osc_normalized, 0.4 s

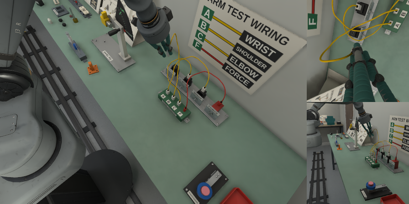R 623 74 228, 43 -4 -90, -51 -84 -20, 19. Base. Camera 231 -270 706, 33 36 -87, 75 -67 1

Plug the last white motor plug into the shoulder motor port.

[0.406, 0.147, -0.263, 0.000, 0.000, 0.000, 1.00, 0.000, 0.000, 0.000]
